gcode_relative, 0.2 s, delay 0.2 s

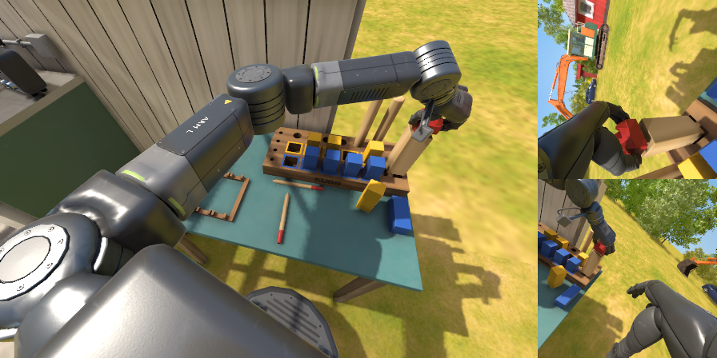R 419 -332 332, 17 5 -98, 95 25 17, 96, tips 15 -12 123, 23 106 124, 6 106 125, -10 40 67, -21 39 60. L 664 -92 252, 56 15 -82, -27 96 0, 49, tips 15 -13 124, 24 -77 125, 6 -77 125, -10 -43 56, -22 -42 51. Base. Head 31 50. Camera 92 36 601, 50 33 -80, 51 -86 -4

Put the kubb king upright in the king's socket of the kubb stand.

T2 G91 G1 X-0.2 Y-1.9 Z-6.4 A0.4 B-0.3 C0.5 S34.4
